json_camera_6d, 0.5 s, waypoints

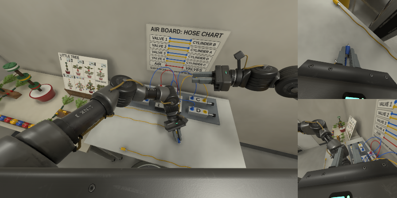R 204 -95 460, -90 -9 42, 35 -74 58, 28. L 170 233 608, 25 96 16, -94 28 -22, 14. Base. Head 0 53. Camera 651, 0 -61 -80
{"right": {"position": [0.204, -0.095, 0.460], "rotation": [-0.255, -0.667, -0.700, 0.345, -0.739, 0.578], "gripper": 0.028}, "left": {"position": [0.170, 0.233, 0.608], "rotation": [0.251, 0.096, -0.963, -0.936, 0.278, -0.216], "gripper": 0.014}, "base": [0.000, 0.000, 0.000], "head": [0.002, 0.919]}

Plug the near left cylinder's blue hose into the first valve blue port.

{"right": {"position": [0.204, -0.095, 0.460], "rotation": [-0.256, -0.666, -0.700, 0.345, -0.740, 0.578], "gripper": 0.028}, "left": {"position": [0.148, 0.151, 0.553], "rotation": [-0.272, 0.230, -0.934, -0.929, 0.191, 0.318], "gripper": 0.000}, "base": [0.000, 0.000, 0.000], "head": [0.002, 0.919]}
